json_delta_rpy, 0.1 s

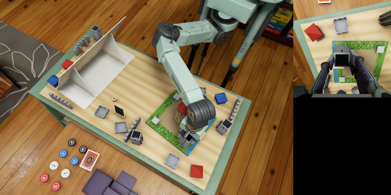R 758 168 124, 0 0 -100, -5 -100 0, 39. Base. Camera 1086 207 985, -38 -29 -88, -61 79 0

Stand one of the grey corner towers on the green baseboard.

{"arm": {"position": {"x": -0.3, "y": 0.3, "z": -2.4}, "grip": 0.24}}
